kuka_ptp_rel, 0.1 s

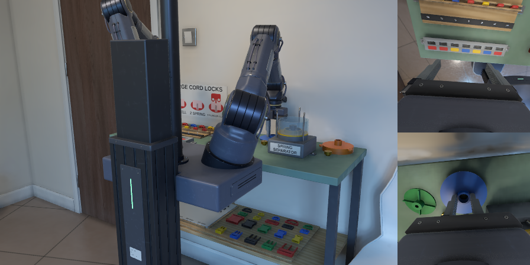R joints -27 60 -21 73 -2 54 17, 566 -62 26, 0 0 -100, 0 -100 0, 31. L joints 11 0 -16 105 -19 66 -20, 332 416 197, 0 0 -100, 0 -100 0, 110. Torso joints 477. Base. Camera -914 -741 442, 78 57 -24, 58 -81 -2

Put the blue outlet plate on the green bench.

R: PTP_REL {A1 0.03, A2 0.08, A3 0.01, A4 0.02, A5 0.01, A6 -0.10, A7 0.00}
R: GRIP(20.2)
